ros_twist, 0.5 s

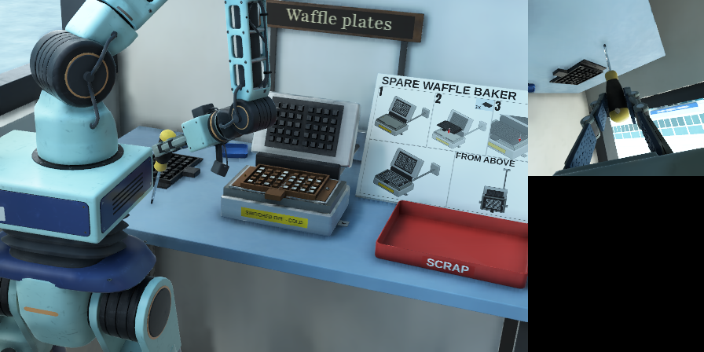R 363 -30 158, 43 76 -48, -87 50 1, 32. Base. Camera -1012 -571 713, 90 22 -39, 25 -97 4

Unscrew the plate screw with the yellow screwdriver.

twist: {linear: {x: 0.002, y: 0.008, z: 0.004}, angular: {x: -0.72, y: 0.43, z: 0.00}}
gripper: {position: 0.027}
cmd_vel: {linear: {x: 0.000, y: 0.000}, angular: {z: 0.000}}
